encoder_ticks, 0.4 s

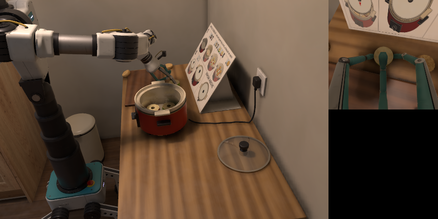R joints 80 0 -106 76 -130 65 22, 595 173 5, 51 7 -86, -30 -92 -26, 69, tips 0 -39 200, 34 21 200, 38 -22 122. Torso joints 396. Camera 456 -1147 807, 6 81 -58, 99 -13 -9
2959,2050,843,2911,572,2782,2301,69,0,-39,200,34,21,200,38,-22,122,396

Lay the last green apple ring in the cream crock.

2964,2058,856,2915,590,2793,2310,54,0,-32,199,27,14,199,38,-21,122,396
